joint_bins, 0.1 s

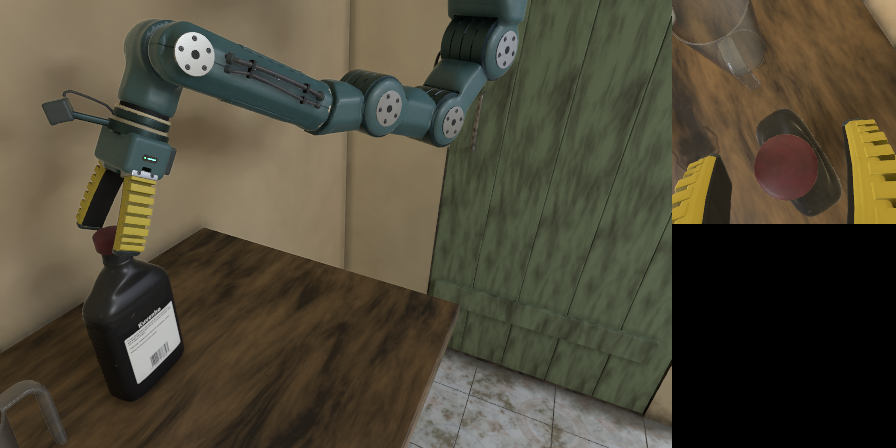R joints -2 46 48 21 6 -86 -10, 660 -11 1117, 48 12 -87, 24 -97 0, 75. Torso joints 342. Base. Camera 701 519 1389, -52 -70 -48, -81 59 1

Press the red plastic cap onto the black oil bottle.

128 130 128 128 128 126 128 207 128 128 128 128
